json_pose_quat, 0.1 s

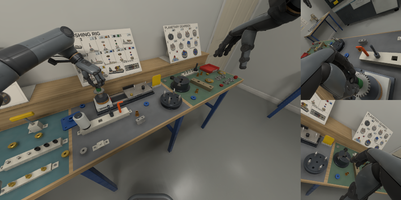R 510 -291 1209, 0 0 -100, 99 17 0, 96, tips 17 -13 122, 29 106 123, 6 107 125, -18 107 121. L 614 306 1026, 0 0 -100, 15 99 0, 23, tips 17 -26 123, 25 -65 124, 6 -66 125, -14 -42 57. Base. Head 0 42. Camera 134 0 1342, 74 0 -67, 0 -100 0
{"right": {"position": [0.510, -0.291, 1.209], "rotation": [0.001, -0.643, -0.766, -0.001], "gripper": 0.096, "thumb": [0.017, -0.013, 0.122], "index": [0.029, 0.106, 0.123], "middle": [0.006, 0.107, 0.125], "ring": [-0.018, 0.107, 0.121]}, "left": {"position": [0.614, 0.306, 1.026], "rotation": [0.001, 0.074, 0.997, 0.000], "gripper": 0.023, "thumb": [0.017, -0.026, 0.123], "index": [0.025, -0.065, 0.124], "middle": [0.006, -0.066, 0.125], "ring": [-0.014, -0.042, 0.057]}, "base": [0.000, 0.000, 0.000], "head": [0.001, 0.733]}

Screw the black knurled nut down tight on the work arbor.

{"left": {"position": [0.613, 0.306, 1.026], "rotation": [0.001, -0.138, 0.990, 0.001], "gripper": 0.025, "thumb": [0.016, -0.025, 0.123], "index": [0.025, -0.067, 0.124], "middle": [0.006, -0.068, 0.125], "ring": [-0.013, -0.043, 0.057]}, "head": [0.003, 0.733]}
